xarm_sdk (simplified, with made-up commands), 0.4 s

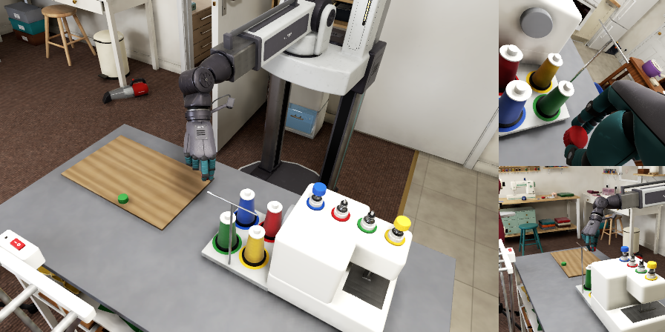R 679 79 184, 1 0 -100, 71 71 1, 22, tips 15 27 122, 24 64 123, 6 65 123, -8 29 64, -17 31 56. Base. Camera 1201 523 798, -65 -39 -65, -56 82 6
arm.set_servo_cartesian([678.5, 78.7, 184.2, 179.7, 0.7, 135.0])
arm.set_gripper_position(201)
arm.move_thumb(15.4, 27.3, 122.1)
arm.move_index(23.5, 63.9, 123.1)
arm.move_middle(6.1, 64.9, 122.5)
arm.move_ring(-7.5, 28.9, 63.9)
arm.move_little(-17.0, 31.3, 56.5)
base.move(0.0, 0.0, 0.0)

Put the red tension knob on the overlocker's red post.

arm.set_servo_cartesian([666.7, 171.0, 237.1, 179.6, 0.4, 151.4])
arm.set_gripper_position(65)
arm.move_thumb(16.5, 39.6, 118.9)
arm.move_index(22.6, 58.0, 122.1)
arm.move_middle(6.4, 59.4, 120.3)
arm.move_ring(-7.7, 29.1, 62.7)
arm.move_little(-16.5, 31.3, 57.2)
